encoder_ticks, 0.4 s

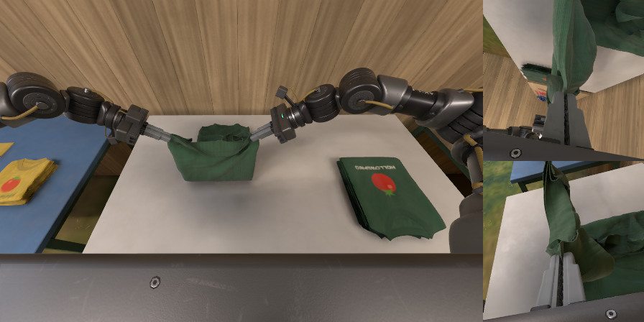R joints 87 41 -88 114 -37 13 78, 486 -42 280, -1 82 -57, 100 1 0, 3. L joints 90 65 -92 110 -43 35 59, 484 241 278, 0 -82 -57, 100 0 1, 2. Torso joints 776. Base. Head 0 55. Camera 123 0 661, 57 0 -82, 0 -100 0
3034,2517,1045,3350,1622,2193,2933,3,3074,2790,999,3296,1559,2449,2719,2,776,0,0,2048,2048,2675

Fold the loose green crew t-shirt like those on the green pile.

3039,2517,1039,3351,1627,2189,2939,5,3075,2789,1000,3294,1559,2450,2720,0,775,0,0,2048,2048,2675
